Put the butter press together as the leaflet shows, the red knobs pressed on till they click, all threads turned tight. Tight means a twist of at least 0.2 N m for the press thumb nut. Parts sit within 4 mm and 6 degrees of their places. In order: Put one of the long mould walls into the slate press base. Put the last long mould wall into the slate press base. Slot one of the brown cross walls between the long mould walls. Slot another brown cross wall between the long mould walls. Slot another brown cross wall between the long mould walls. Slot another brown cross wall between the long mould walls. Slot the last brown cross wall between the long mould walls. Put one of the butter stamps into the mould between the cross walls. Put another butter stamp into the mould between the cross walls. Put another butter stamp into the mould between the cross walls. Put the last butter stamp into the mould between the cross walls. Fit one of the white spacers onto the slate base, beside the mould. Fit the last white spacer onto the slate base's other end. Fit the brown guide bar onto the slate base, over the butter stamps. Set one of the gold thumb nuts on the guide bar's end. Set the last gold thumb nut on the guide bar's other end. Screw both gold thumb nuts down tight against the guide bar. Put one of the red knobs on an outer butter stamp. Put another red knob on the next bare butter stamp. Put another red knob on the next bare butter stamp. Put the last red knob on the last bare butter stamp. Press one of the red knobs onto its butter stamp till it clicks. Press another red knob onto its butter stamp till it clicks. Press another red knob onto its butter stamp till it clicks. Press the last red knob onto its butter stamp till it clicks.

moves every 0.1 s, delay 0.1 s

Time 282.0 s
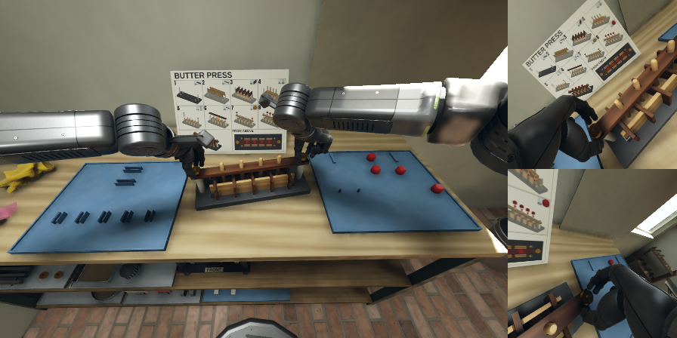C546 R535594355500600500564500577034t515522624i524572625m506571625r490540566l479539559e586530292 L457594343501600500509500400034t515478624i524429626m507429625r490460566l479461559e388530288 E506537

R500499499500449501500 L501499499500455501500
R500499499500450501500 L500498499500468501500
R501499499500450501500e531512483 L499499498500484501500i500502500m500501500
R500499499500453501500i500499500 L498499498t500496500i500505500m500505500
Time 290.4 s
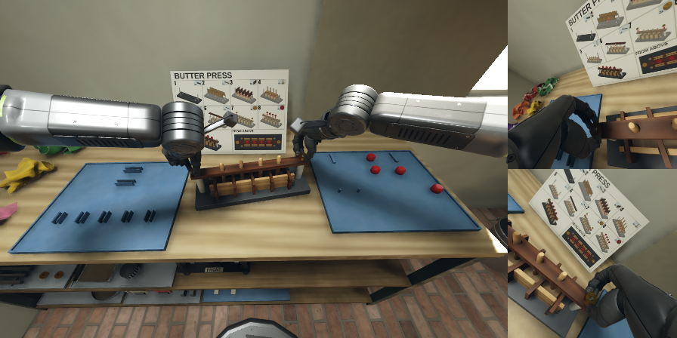C545 R533594356499600500476500597016t508532623i524561625m507564625r490543556l478542551e602534284 L456594343500600500558500418018t514470624i524437625m506438625r490459557l478459552e398527295 E506537

R503499500500514499500 Li497515495r500498499
R503499500500513500500 Lm500513494
R503498500500512500500t513531487 Li497516494
R502498500500510499500
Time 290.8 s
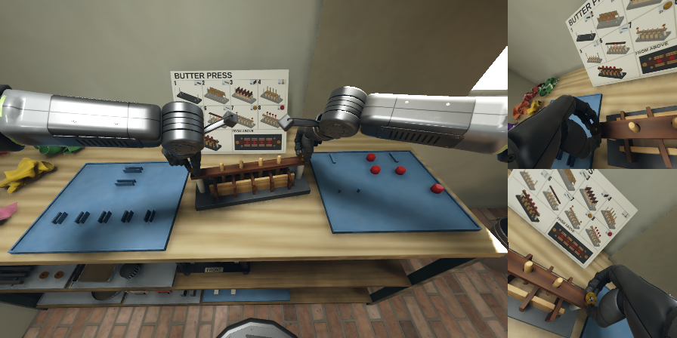C545 R533594357500600500495500600016t508531623i524561625m507563625r490543556l478542551e599533285 L456594343500600500558500418016t514470624i524437625m505440624r490457556l478458551e398527295 E506537

R502499500500508499500t515532486 L501498500
R501499499500506500500
hold
hold
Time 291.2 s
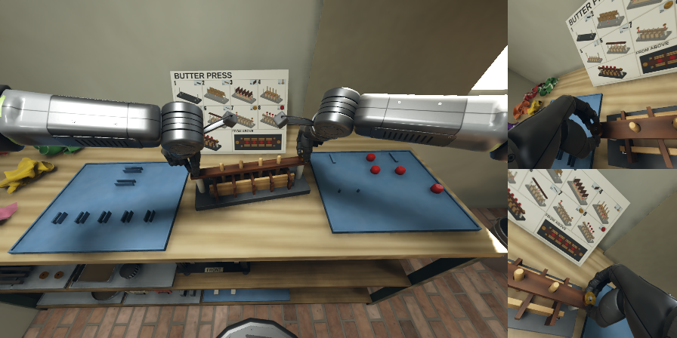C545 R534594357500600500506500600016t509531623i524562625m507562625r490543556l478542551e597532286 L456594343500600500558500419015t512469623i525437625m506440624r490457556l478458551e398527295 E506537

Rt514529488m499487494
Rt507514496i499493498m499494498 Lt509470487i496517493m500511495
Rt499500500i500501500m500501500
Rt500499500
Rt500499500i500502500m500502500
R500499499t501498500i500502500m500502500
